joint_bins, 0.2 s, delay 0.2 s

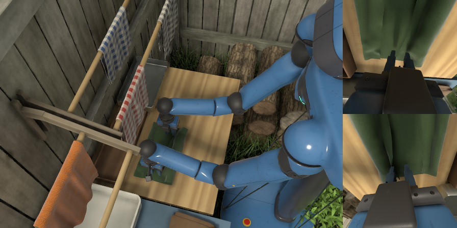R joints -20 31 71 1 -105 -69, 567 -28 40, -7 0 -100, 100 0 -7, 25. L joints -4 26 78 0 -108 -86, 575 184 38, -7 0 -100, -100 -1 7, 26. Torso joints 662. Base. Camera 289 687 1423, 19 -50 -85, -96 -28 -5

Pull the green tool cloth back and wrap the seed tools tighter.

129 133 118 127 135 127 77 128 133 120 128 134 128 78 128 128 128 128
